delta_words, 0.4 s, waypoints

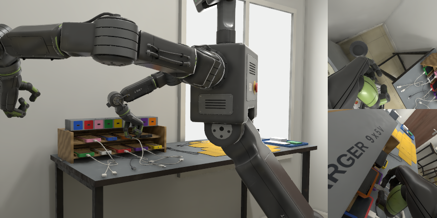R -146 219 1512, -2 100 1, 82 1 57, 1, tips 19 36 106, 20 58 108, 6 45 63, -10 43 56, -22 42 51. L -373 36 890, 42 42 80, 64 -77 7, 12, tips 17 -28 106, 17 -66 107, 6 -43 74, -10 -40 66, -22 -39 60. Base. Camera 303, 0 5 100, 100 -1 0

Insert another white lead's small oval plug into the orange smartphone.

R left 4 away 4 cw 3 close 1t502515492i501485490m500499501r500500500l500500500 L right 0 close 1t500500500i500500500m500500500r500500500l501500499 B500500500
